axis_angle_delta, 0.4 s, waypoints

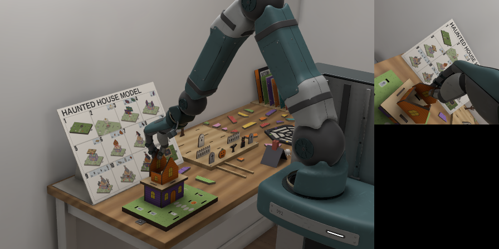R 3 -520 954, -16 -10 -98, 8 -99 8, 0, tips 15 39 124, 21 54 125, 4 53 125. Base. Camera 1151 489 1620, -74 -58 -35, -63 78 3

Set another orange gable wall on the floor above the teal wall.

position: -0.1 0.3 -0.1; rotation: -0.97 0.20 -0.12 0.1; thumb: 0.0 0.8 -0.3; index: -0.1 -0.4 -0.1; middle: 0.0 -0.2 -0.1
base: 0.0 0.0 0.0
